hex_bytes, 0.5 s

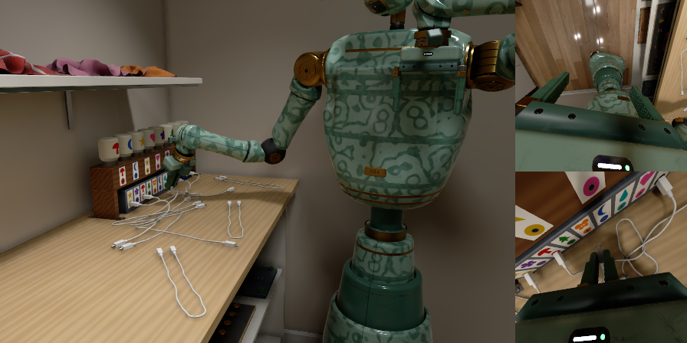R -305 358 1341, -41 86 30, 59 0 81, 11. L 355 54 846, 0 100 0, -83 0 56, 110. Base. Camera 412, 0 22 97, 100 0 0

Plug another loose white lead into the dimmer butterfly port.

89D7DD923A3F82644AFFF800800800800800800000800800800
